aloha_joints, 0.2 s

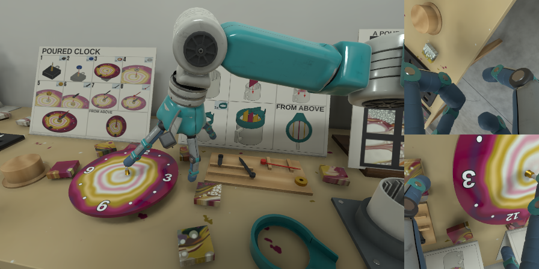R joints 44 44 -48 113 48 -90 61, 463 -191 942, 32 7 -94, 95 3 32, 119, tips 0 -66 124, 92 0 112, 0 66 124, -95 0 109. L joints 36 37 -30 120 36 -99 87, 481 203 1005, 50 -9 -86, -74 -57 -36, 32, tips 0 26 122, 19 0 91, 0 -20 123, -19 0 91. Torso joints 528. Base. Head -34 27. Camera 152 -51 1151, 74 -49 -45, -55 -83 0
[0.634, 0.646, -0.528, 2.096, 0.633, -1.727, 1.521, 0.26, 0.000, 0.026, 0.122, 0.019, 0.000, 0.091, 0.000, -0.020, 0.123, -0.019, 0.000, 0.091, 0.770, 0.759, -0.840, 1.968, 0.832, -1.570, 1.063, 0.95, 0.000, -0.066, 0.124, 0.092, 0.000, 0.112, 0.000, 0.066, 0.124, -0.095, 0.000, 0.109, 0.528, 0.000, 0.000, 0.000, -0.585, 0.471]

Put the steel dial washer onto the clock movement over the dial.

[0.634, 0.646, -0.528, 2.096, 0.633, -1.727, 1.521, 0.25, 0.000, 0.025, 0.122, 0.020, 0.000, 0.091, 0.000, -0.020, 0.122, -0.020, 0.000, 0.091, 0.794, 0.766, -0.841, 1.925, 0.946, -1.631, 0.999, 0.80, 0.000, -0.057, 0.124, 0.096, 0.000, 0.108, 0.000, 0.055, 0.123, -0.097, 0.000, 0.108, 0.528, 0.000, 0.000, 0.000, -0.584, 0.471]
